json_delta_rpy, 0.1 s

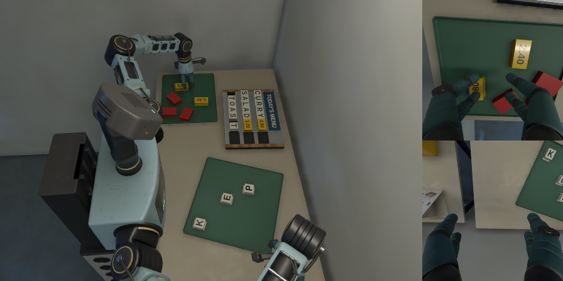R 427 -261 302, 0 0 -100, 0 100 0, 112, tips 19 -66 131, 19 66 131, -19 66 131, -19 -66 131. L 217 674 77, 8 -1 -100, 1 -100 1, 43, tips 19 29 131, 19 -29 131, -19 -30 131, -19 30 131. Base. Camera 225 -491 1162, 5 60 -80, 100 -8 0

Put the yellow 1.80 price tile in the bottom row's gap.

{"right": {"position": {"x": 0.0, "y": 0.4, "z": 0.1}}, "left": {"position": {"x": -6.7, "y": 7.7, "z": -4.0}, "rotation": {"roll": 0.4, "pitch": 1.2, "yaw": 0.4}}}
